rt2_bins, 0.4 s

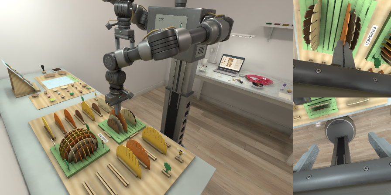R 368 -117 406, 0 0 -100, 0 -100 0, 110. L 522 3 128, 0 0 -100, 100 0 0, 1. Base. Camera 913 555 613, -65 -58 -50, -69 73 5

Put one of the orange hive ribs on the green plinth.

0 128 128 128 128 128 128 0 128 128 126 128 128 126 255 128 128 128
